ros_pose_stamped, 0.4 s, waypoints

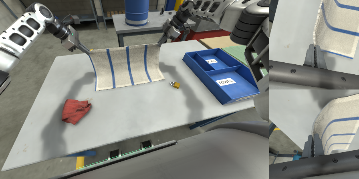R 630 -310 161, 22 43 -88, -97 8 -21, 4. L 645 128 161, 20 -44 -88, -98 -1 -21, 4. Base. Head -14 54. Camera 111 -18 453, 57 -14 -81, -24 -97 0
right_pose: {position: {x: 0.6303, y: -0.3101, z: 0.1608}, orientation: {x: -0.674, y: 0.695, z: 0.077, w: 0.236}}
right_gripper: {position: 0.0038}
left_pose: {position: {x: 0.6455, y: 0.1284, z: 0.1614}, orientation: {x: 0.672, y: -0.697, z: 0.234, w: 0.083}}
left_gripper: {position: 0.0037}
base: {forward: 0.0000, left: 0.0000, turn_left: 0.000}
head: {pan: -0.245, tilt: 0.942}

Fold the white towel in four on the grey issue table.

right_pose: {position: {x: 0.6403, y: -0.3104, z: 0.1488}, orientation: {x: -0.673, y: 0.700, z: 0.057, w: 0.233}}
right_gripper: {position: 0.0000}
left_pose: {position: {x: 0.6559, y: 0.1282, z: 0.1495}, orientation: {x: 0.676, y: -0.697, z: 0.231, w: 0.066}}
left_gripper: {position: 0.0054}
